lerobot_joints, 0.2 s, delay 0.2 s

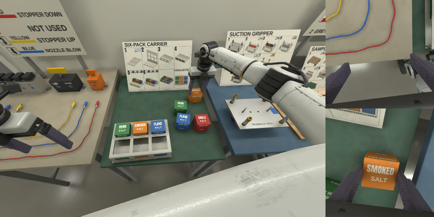R joints 71 34 -71 47 -107 85 21, 600 -353 64, 0 0 -100, -17 -99 0, 67. L joints 82 71 -82 118 -92 92 -143, 389 325 173, 0 0 -100, -16 -99 0, 128. Torso joints 394. Base. Head -15 52. Camera 143 -19 576, 60 -16 -79, -26 -97 0
{"right_j1.pos": 70.6, "right_j2.pos": 33.5, "right_j3.pos": -71.1, "right_j4.pos": 47.3, "right_j5.pos": -106.9, "right_j6.pos": 84.9, "right_j7.pos": 21.5, "right_grip.pos": 53, "left_j1.pos": 81.9, "left_j2.pos": 71.0, "left_j3.pos": -82.1, "left_j4.pos": 117.7, "left_j5.pos": -92.2, "left_j6.pos": 91.7, "left_j7.pos": -142.6, "left_grip.pos": 100, "t1.pos": 394.5, "forward.pos": 0.0, "left.pos": 0.0, "turn_left.pos": 0.0, "pan.pos": -15.0, "tilt.pos": 52.0}

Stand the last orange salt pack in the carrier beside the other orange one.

{"right_j1.pos": 74.2, "right_j2.pos": 37.8, "right_j3.pos": -70.0, "right_j4.pos": 58.1, "right_j5.pos": -105.6, "right_j6.pos": 91.4, "right_j7.pos": 27.5, "right_grip.pos": 45, "left_j1.pos": 81.9, "left_j2.pos": 71.1, "left_j3.pos": -82.1, "left_j4.pos": 117.8, "left_j5.pos": -92.2, "left_j6.pos": 91.6, "left_j7.pos": -142.6, "left_grip.pos": 100, "t1.pos": 394.6, "forward.pos": 0.0, "left.pos": 0.0, "turn_left.pos": 0.0, "pan.pos": -15.0, "tilt.pos": 52.0}
